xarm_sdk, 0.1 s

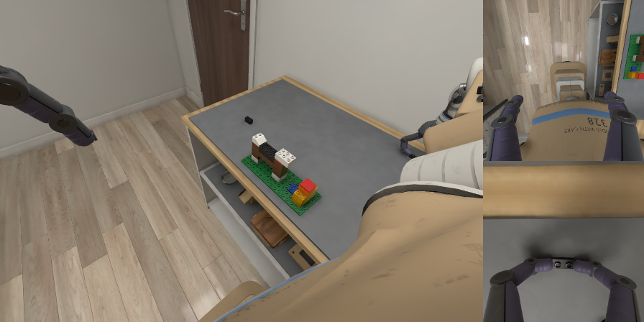R 87 -798 7, 0 0 -100, -100 5 0, 27, tips 0 -22 128, 0 21 128. L 279 50 399, 0 0 -100, 0 -100 0, 126, tips 0 75 146, 0 -74 147. Base. Head -38 48. Camera 87 -52 510, 53 -41 -74, -62 -79 0
right.set_servo_cartesian([87.0, -798.3, 6.8, -179.9, 0.1, -93.0])
right.set_gripper_position(179)
right.move_thumb(0.0, -22.3, 128.5)
right.move_index(0.0, 20.8, 127.9)
left.set_servo_cartesian([278.7, 50.4, 399.2, -179.9, 0.1, 0.0])
left.set_gripper_position(850)
left.move_thumb(0.0, 74.6, 146.0)
left.move_index(0.0, -74.1, 146.5)
base.move(0.0, 0.0, 0.0)
head.move(-38.0, 47.9)

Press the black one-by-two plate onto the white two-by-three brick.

right.set_servo_cartesian([88.9, -794.9, 33.2, -180.1, -0.1, -97.4])
right.set_gripper_position(74)
right.move_thumb(0.0, -16.8, 126.9)
right.move_index(0.0, 14.7, 126.6)
left.set_servo_cartesian([278.2, 50.2, 399.4, -179.8, 0.1, 0.0])
base.move(-0.1, -0.2, 0.0)
